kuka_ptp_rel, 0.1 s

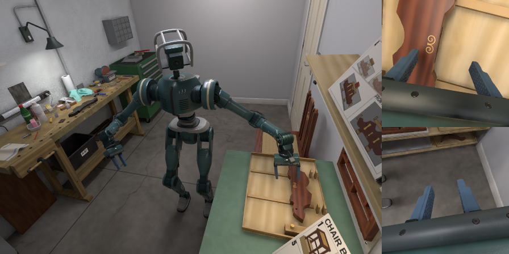R joints 9 48 -9 110 -104 72 -69, 451 -246 896, 34 56 -75, 93 -10 35, 41. L joints -16 52 40 88 -130 88 -26, 323 658 875, 25 16 -96, 3 -99 -16, 88. Torso joints 413. Base. Camera 1174 502 1713, -78 -31 -54, -30 95 -10

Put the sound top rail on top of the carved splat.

L: PTP_REL {A1 6.21, A2 3.89, A3 -6.57, A4 -7.03, A5 2.40, A6 1.38, A7 -1.60}
